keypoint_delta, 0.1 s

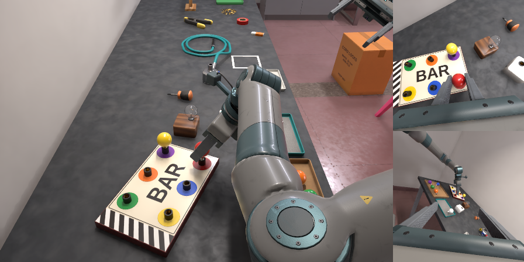R 463 350 928, -77 26 -59, -64 -41 65, 128. L 6 536 586, -43 87 25, 50 0 87, 39. Camera 603, -1 63 78, 100 1 0

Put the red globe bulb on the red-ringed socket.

R500500500499500500499500500 L487500485537501513516501547
